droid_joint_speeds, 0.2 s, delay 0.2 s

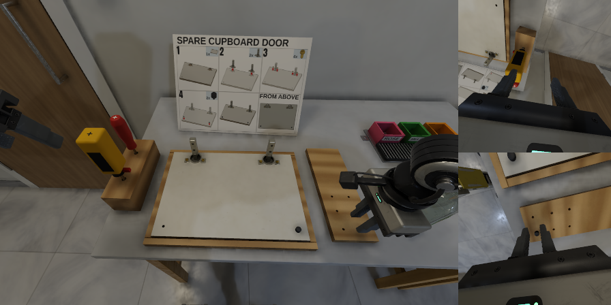R joints 61 81 -83 138 -109 79 -31, 272 -284 908, 0 0 -100, 100 -2 0, 22. L joints 123 90 -98 139 -86 93 -131, 325 315 1104, 35 0 -94, 0 100 0, 70. Torso joints 453. Base. Head 0 50. Camera 117 0 1321, 64 0 -77, 0 -100 0

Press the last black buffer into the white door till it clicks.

[-0.05, 0.02, -0.04, -0.04, -0.05, -0.08, -0.04, 0.80, 0.00, 0.00, 0.00, 0.01, 0.00, 0.00, 0.01, 0.37, 0.000, 0.000, 0.000, 0.00, 0.00, 0.00]
